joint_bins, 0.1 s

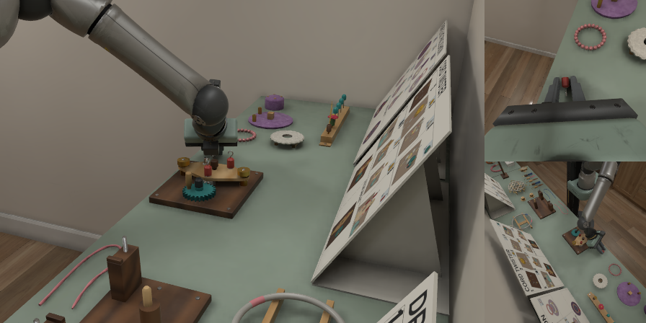R joints 20 53 -34 89 89 61 59, 616 -335 796, 66 25 -71, 36 -93 0, 21. Torso joints 412. Camera -370 -765 1260, 85 31 -42, 34 -94 0

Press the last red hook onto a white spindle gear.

128 128 128 128 128 128 128 49 128
